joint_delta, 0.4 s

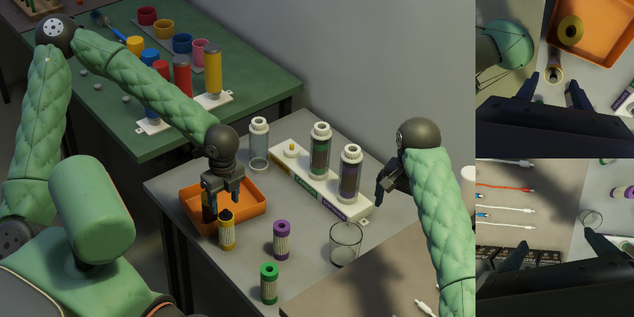R joints 154 69 -129 114 -63 102 -140, 591 -455 232, 0 0 -100, 0 100 0, 110. L joints 129 29 -114 128 -64 69 160, 525 1 59, 0 0 -100, 95 -30 0, 60. Torso joints 508. Camera -468 -785 1292, 61 45 -65, 58 -81 -2

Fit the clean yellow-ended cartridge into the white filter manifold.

L497493504499501497494500
